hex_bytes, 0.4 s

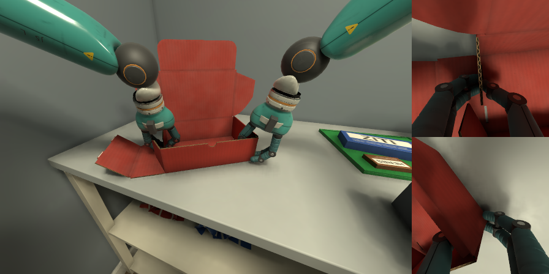R 127 221 318, -21 96 16, 89 26 -38, 3, tips 0 -9 145, 12 12 144, -12 10 146. L -125 222 358, -1 93 36, 100 -1 5, 0, tips 0 7 144, 12 -8 145, -12 -5 146. Base. Head 0 28. Camera 1065, 0 47 88, 100 0 0

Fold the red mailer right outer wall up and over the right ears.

800800800800800800FFF8007E28147E781780A81A80B7F98128027E7800800800FEE8009768F48006C58A08006C98B6800800800800800
